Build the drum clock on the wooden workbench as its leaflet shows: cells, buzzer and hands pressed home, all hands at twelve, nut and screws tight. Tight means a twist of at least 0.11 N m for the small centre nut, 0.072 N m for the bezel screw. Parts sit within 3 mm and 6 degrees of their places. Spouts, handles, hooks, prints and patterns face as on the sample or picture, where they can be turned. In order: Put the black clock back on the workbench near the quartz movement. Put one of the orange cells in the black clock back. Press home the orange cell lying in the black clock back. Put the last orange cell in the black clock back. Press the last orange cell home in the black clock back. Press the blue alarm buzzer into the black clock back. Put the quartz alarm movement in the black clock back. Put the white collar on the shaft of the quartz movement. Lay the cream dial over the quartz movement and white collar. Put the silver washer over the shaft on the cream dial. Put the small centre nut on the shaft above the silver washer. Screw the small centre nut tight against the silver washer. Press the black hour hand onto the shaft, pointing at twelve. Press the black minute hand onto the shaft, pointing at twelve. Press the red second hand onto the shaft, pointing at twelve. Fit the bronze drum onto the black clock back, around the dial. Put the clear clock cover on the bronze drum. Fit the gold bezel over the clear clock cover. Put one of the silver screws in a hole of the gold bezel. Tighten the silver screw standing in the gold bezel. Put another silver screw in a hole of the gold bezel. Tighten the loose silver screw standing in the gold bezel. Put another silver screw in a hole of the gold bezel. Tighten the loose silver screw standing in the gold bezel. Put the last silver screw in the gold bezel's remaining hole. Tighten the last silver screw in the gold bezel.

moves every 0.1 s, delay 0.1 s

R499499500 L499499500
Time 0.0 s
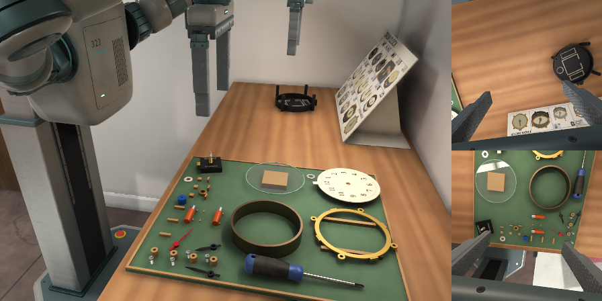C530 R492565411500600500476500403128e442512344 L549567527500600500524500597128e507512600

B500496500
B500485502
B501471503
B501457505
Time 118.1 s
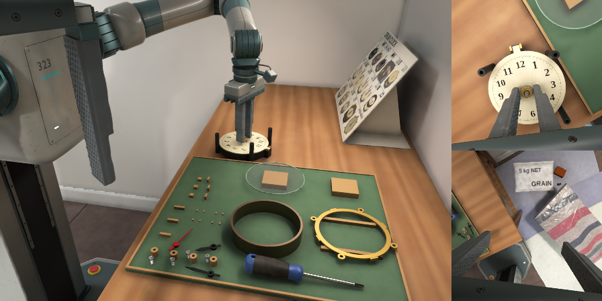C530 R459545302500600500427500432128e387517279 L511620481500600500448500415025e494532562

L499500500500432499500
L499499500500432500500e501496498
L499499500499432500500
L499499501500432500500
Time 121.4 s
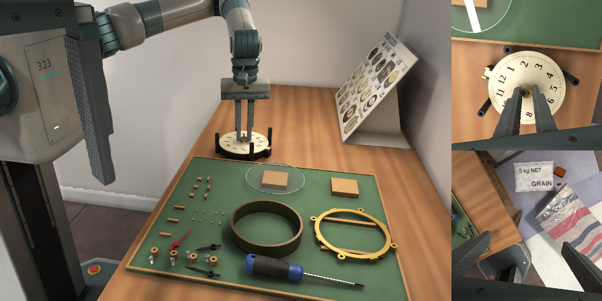C530 R459545302500600500427500432128e387517279 L511621481500600500400500508019e494533562

L499500501500572500500e501502499
L499500501500571500500
L499500500500571500500
L499500500500571500500e501500499
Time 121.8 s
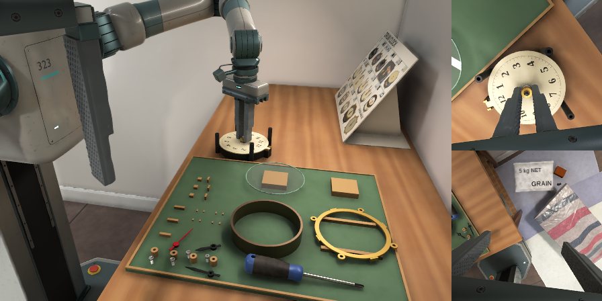C530 R459545302500600500427500432128e387517279 L511621481500600500437500577019e494534562

L499500500500571500500
L499500501500571500500
L499500501500571499500e501502498
L500500501500571499500
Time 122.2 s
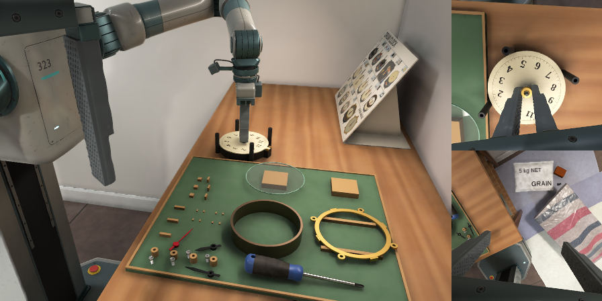C530 R459545302500600500427500432128e387517279 L511621481500600500511500599019e494534562

L500500501500568500500
L500500501500549500500
L500499501500528500500
hold
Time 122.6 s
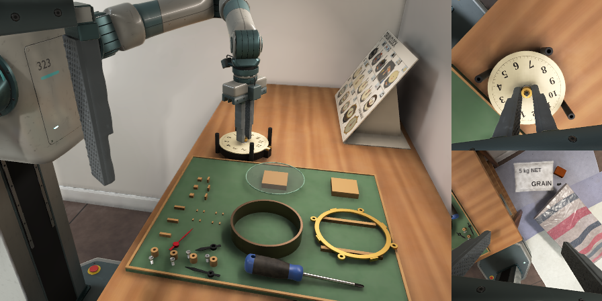C530 R459545302500600500427500432128e387517279 L511621481500600500575500566019e494535563

hold
L499499500
hold
hold
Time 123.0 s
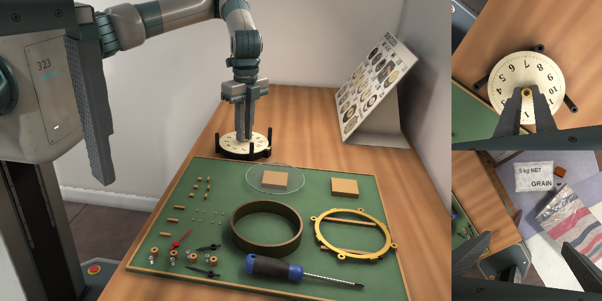C530 R459545302500600500427500432128e387517279 L511621481500600500581500558019e494535563

hold
L499500500
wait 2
L499499500500500500510
L499499500500500500506
hold
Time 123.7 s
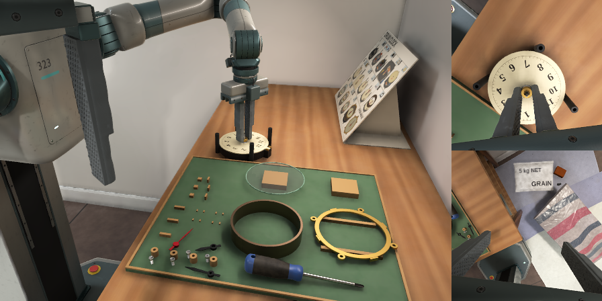C530 R459545302500600500427500432128e387517279 L511621481500600500581500558023e494535562

hold
L499500500500488500500e501496498
L499500500500466500500
L499500501500447500500
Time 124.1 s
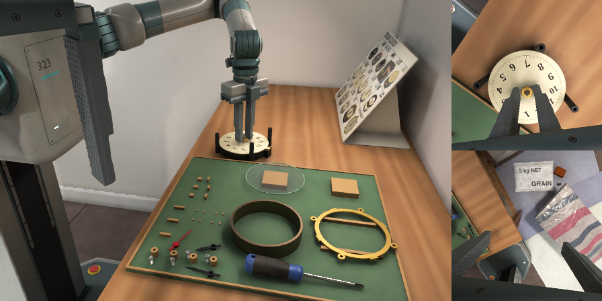C530 R459545302500600500427500432128e387517279 L511621481500600500580500560025e495535562

L499499501500435500500e500500501
L499499501500431500500
L499499501500429500500e500496500
L499499501500429500500
